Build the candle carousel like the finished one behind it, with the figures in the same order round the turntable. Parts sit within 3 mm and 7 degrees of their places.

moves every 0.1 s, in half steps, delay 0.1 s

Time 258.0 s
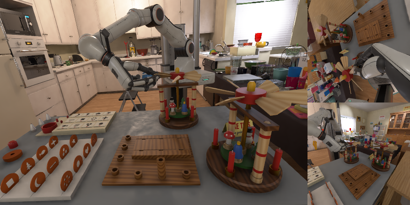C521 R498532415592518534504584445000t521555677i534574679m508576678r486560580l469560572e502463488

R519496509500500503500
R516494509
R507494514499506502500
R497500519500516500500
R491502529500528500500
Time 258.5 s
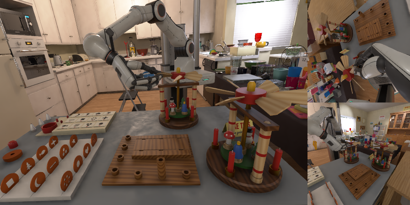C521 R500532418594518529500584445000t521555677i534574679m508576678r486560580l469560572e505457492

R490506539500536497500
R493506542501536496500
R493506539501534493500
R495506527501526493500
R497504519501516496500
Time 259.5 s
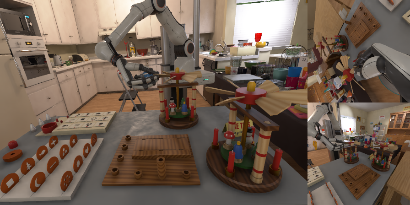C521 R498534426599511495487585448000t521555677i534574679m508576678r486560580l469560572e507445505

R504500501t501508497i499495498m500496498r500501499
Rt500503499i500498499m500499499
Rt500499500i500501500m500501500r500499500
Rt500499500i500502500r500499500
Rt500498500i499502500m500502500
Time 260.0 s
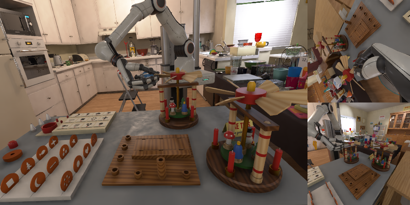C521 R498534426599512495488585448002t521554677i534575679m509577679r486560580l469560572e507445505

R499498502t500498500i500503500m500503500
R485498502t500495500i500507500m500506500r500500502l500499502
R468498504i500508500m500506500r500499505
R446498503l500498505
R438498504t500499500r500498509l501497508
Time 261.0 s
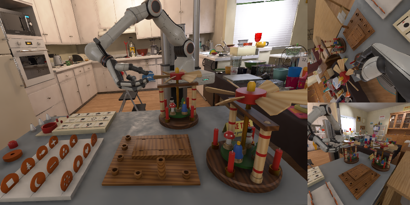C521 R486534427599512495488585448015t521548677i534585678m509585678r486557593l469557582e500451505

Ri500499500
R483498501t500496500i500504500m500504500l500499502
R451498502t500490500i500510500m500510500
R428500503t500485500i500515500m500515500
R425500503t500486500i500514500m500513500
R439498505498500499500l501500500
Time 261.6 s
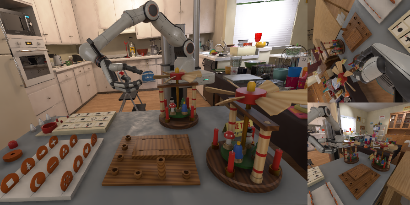C521 R474534427599512495487585449039t521536677i534596678m509597678r486557594l469555584e492460504

R459498504
R477498501
R493498502
hold
hold
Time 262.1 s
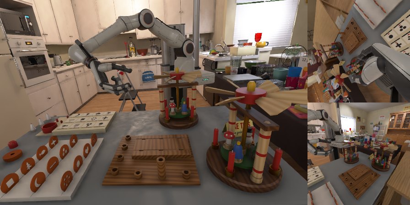C521 R465534428599511495488585448050t521530677i534602678m509602678r486557594l470556584e489465503

hold
hold
hold
R503498500
hold
hold
R502500501
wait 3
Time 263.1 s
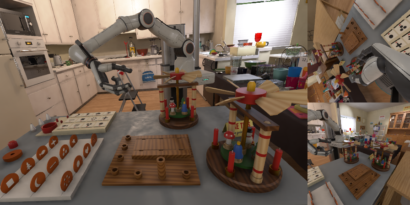C521 R466534428599511495488585448050t521530677i534602678m509602678r486557594l470556584e489465503

hold
hold
hold
hold
hold
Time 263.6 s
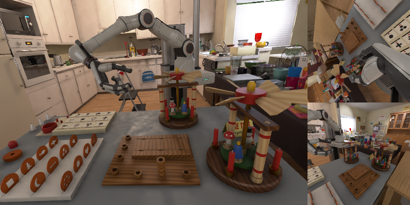C521 R466534428599511495488585448050t521530677i534602678m509602678r486557594l470556584e489465503

hold
hold
hold
hold
hold
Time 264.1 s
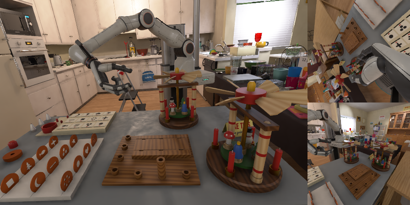C521 R466534428599511495488585448050t521530677i534602678m509602678r486557594l470556584e489465503

done
